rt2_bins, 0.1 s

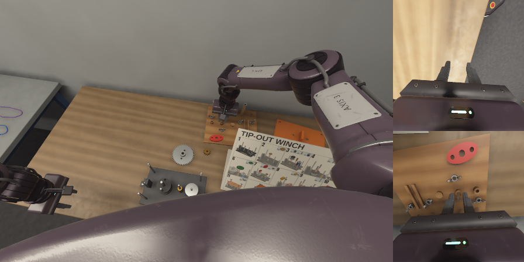R 568 -221 897, 0 0 -100, 36 93 0, 21. L 295 416 962, 0 0 -100, -97 26 0, 39. Base. Head -10 60. Camera 122 -10 1615, 49 -9 -87, -17 -98 0

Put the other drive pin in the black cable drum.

0 128 128 128 128 128 128 255 128 128 128 128 128 128 165 128 128 128 128 128
